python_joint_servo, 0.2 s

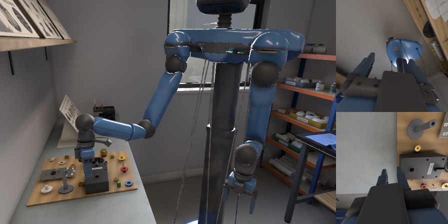R joints 14 26 89 0 -113 17, 565 -339 1004, 3 0 -100, -52 -85 -1, 28. L joints 5 -20 131 0 -111 -5, 300 234 940, 0 0 -100, 0 -100 0, 94. Torso joints 774. Base. Camera 1072 372 1541, -81 -51 -30, -54 84 4
right.servo_j([0.251, 0.447, 1.559, 0.005, -1.977, 0.302])
right.gripper.move(0.028)
left.servo_j([0.083, -0.352, 2.287, -0.001, -1.933, -0.080])
left.gripper.move(0.094)
torso.move(0.774)
base.move(0.000, 0.000, 0.000)

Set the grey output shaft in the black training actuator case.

right.servo_j([0.341, 0.530, 1.438, 0.000, -1.963, 0.333])
left.servo_j([0.084, -0.352, 2.287, -0.001, -1.933, -0.081])
